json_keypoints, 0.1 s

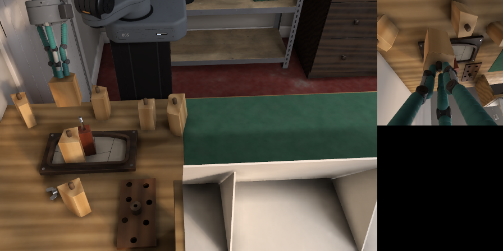R 478 -173 1053, 46 8 -89, -58 79 -22, 16. Base. Camera 1332 154 1718, -69 3 -73, 4 100 -1
{"arm": {"points": [423.8, -182.7, 1159.8, 488.7, -187.1, 1057.4, 468.2, -159.1, 1049.4]}, "base": [0.0, 0.0, 0.000]}

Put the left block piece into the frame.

{"arm": {"points": [439.9, -151.8, 1177.3, 500.1, -163.8, 1073.7, 492.4, -145.9, 1069.1]}, "base": [0.0, 0.2, 0.000]}
